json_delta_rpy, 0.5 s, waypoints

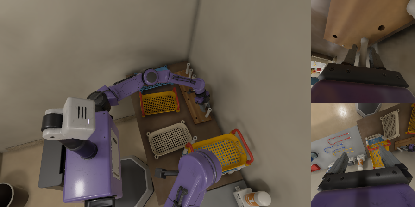R 390 -167 1398, 0 0 -100, 0 100 0, 94. L 691 308 893, 31 -40 -86, 79 61 0, 40. Base. Camera 292 -225 2051, 5 47 -88, 99 -15 -2

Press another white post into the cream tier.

{"right": {"position": {"x": -0.2, "y": -0.1, "z": 0.0}}, "left": {"position": {"x": -0.1, "y": 0.4, "z": 7.8}, "grip": 0.00}, "base": {"forward": 0.1, "left": 0.0, "turn_left": 0.0}}
